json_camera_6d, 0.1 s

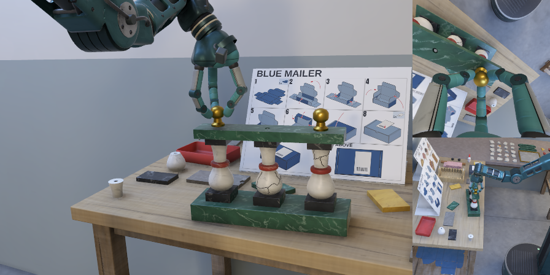R 22 -56 973, 5 96 26, -92 -6 39, 25, tips 0 -22 151, 19 11 151, -17 10 151. Base. Camera 428, -6 -97 -25
{"arm": {"position": [0.022, -0.056, 0.973], "rotation": [-0.392, 0.256, -0.883, -0.919, -0.059, 0.391], "gripper": 0.025, "thumb": [0.000, -0.022, 0.151], "index": [0.019, 0.011, 0.151], "middle": [-0.017, 0.010, 0.151]}, "base": [0.000, 0.000, 0.000]}

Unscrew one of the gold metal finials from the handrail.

{"arm": {"position": [0.023, -0.057, 0.972], "rotation": [0.110, 0.253, -0.961, -0.993, 0.079, -0.092], "gripper": 0.010, "thumb": [0.000, -0.012, 0.147], "index": [0.006, 0.003, 0.145], "middle": [-0.004, 0.003, 0.144]}, "base": [0.000, 0.000, 0.000]}
